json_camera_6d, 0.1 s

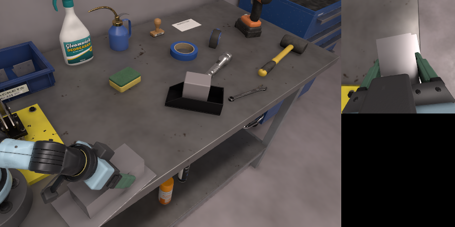R -126 132 605, 32 29 90, 74 52 -43, 74. Camera 578, 8 -70 -71
{"arm": {"position": [-0.126, 0.132, 0.605], "rotation": [0.592, -0.805, 0.043, 0.738, 0.519, -0.431], "gripper": 0.074}}

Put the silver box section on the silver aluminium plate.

{"arm": {"position": [-0.126, 0.132, 0.605], "rotation": [0.592, -0.804, 0.044, 0.738, 0.520, -0.431], "gripper": 0.094}}
